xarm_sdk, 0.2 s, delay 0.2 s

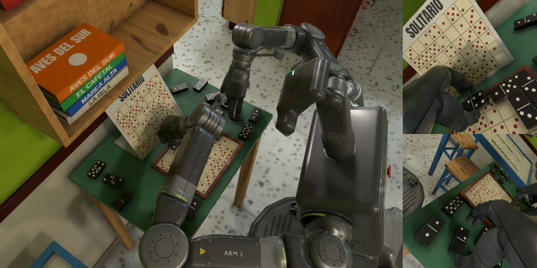R 418 -200 43, 0 0 -100, -3 100 0, 64, tips 15 7 124, 24 86 126, 6 86 125, -10 41 66, -21 39 59. L 552 -10 50, 4 -1 -100, -97 23 -4, 23, tips 14 -28 124, 24 -66 125, 6 -66 125, -11 -43 56, -22 -42 51. Base. Camera 301 473 877, 19 -53 -83, -94 -34 0
right.set_servo_cartesian([417.7, -200.4, 43.1, -179.9, -0.1, -178.1])
right.set_gripper_position(569)
right.move_thumb(15.0, 7.2, 124.3)
right.move_index(24.0, 86.3, 125.8)
right.move_middle(6.4, 86.5, 125.4)
right.move_ring(-9.8, 40.5, 66.0)
right.move_little(-21.5, 38.8, 59.4)
left.set_servo_cartesian([551.8, -10.4, 50.5, -177.6, 0.0, -103.5])
left.set_gripper_position(207)
left.move_thumb(14.0, -27.5, 124.1)
left.move_index(23.9, -65.8, 124.8)
left.move_middle(6.0, -65.9, 125.2)
left.move_ring(-10.6, -42.6, 56.0)
left.move_little(-22.2, -41.8, 50.6)
base.move(0.0, 0.0, 0.0)

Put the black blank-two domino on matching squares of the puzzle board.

right.set_servo_cartesian([417.6, -199.8, 34.5, -179.9, -0.1, -178.1])
right.set_gripper_position(567)
right.move_thumb(15.0, 6.9, 124.6)
right.move_index(23.9, 86.5, 125.8)
right.move_middle(6.3, 86.7, 125.4)
right.move_ring(-9.8, 40.6, 65.7)
right.move_little(-20.9, 38.8, 59.1)
left.set_servo_cartesian([552.4, -9.4, 42.7, -177.7, 0.0, -103.0])
left.set_gripper_position(75)
left.move_thumb(15.3, -40.8, 120.9)
left.move_index(22.7, -60.6, 123.3)
left.move_middle(5.6, -58.4, 122.4)
left.move_ring(-10.3, -42.4, 56.2)
left.move_little(-21.7, -41.9, 50.9)
base.move(0.1, 0.1, 0.0)
